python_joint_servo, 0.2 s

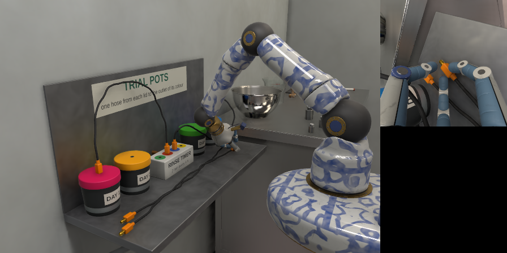R joints 18 48 7 103 -74 59 -36, 481 -293 27, -13 -75 -64, 11 63 -77, 23, tips 0 -21 145, 16 9 145, -16 9 145. Torso joints 534. Base. Camera 1 855 484, 49 -82 -29, -86 -51 -2
arm.servo_j([0.320, 0.842, 0.124, 1.790, -1.290, 1.023, -0.621])
arm.gripper.move(0.023)
arm.move_thumb(0.000, -0.021, 0.145)
arm.move_index(0.016, 0.009, 0.145)
arm.move_middle(-0.016, 0.009, 0.145)
torso.move(0.534)
base.move(0.000, 0.000, 0.000)

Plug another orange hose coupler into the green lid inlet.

arm.servo_j([0.317, 0.854, 0.120, 1.788, -1.296, 1.017, -0.610])
arm.gripper.move(0.019)
arm.move_thumb(0.000, -0.017, 0.146)
arm.move_index(0.013, 0.008, 0.147)
arm.move_middle(-0.013, 0.007, 0.147)
